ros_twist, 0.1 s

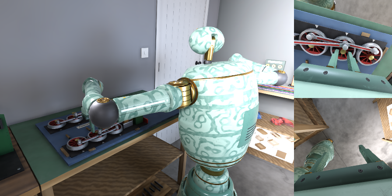R 169 -530 132, 2 -2 -100, -27 -96 1, 98. L 405 445 70, 0 0 -100, 0 100 0, 27. Base. Camera -324 817 508, 67 -66 -33, -70 -72 1

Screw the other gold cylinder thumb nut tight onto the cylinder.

right_twist: {linear: {x: 0.000, y: 0.000, z: 0.000}, angular: {x: 0.00, y: 0.00, z: 0.00}}
right_gripper: {position: 0.098}
left_twist: {linear: {x: -0.005, y: -0.006, z: 0.187}, angular: {x: 0.00, y: -0.02, z: -0.01}}
left_gripper: {position: 0.035}
cmd_vel: {linear: {x: 0.000, y: 0.000}, angular: {z: 0.00}}
